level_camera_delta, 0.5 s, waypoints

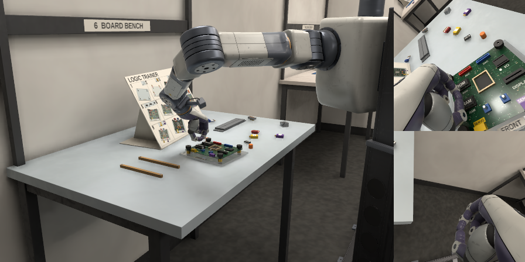R 637 270 1664, 0 100 0, -40 0 92, 0, tips 17 40 105, 20 52 107, 7 44 63, -10 43 56, -22 41 51. L 8 389 1257, 5 100 2, -62 5 -78, 0, tips 17 -41 106, 19 -50 107, 6 -45 63, -10 -43 56, -22 -42 51. Base. Camera 433, 0 27 96, 100 0 0

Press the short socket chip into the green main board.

R500500500t503512493i503489493m500500502r500499502l501499502 L501485504t501502498i500496498m500501504r500501502l501501503
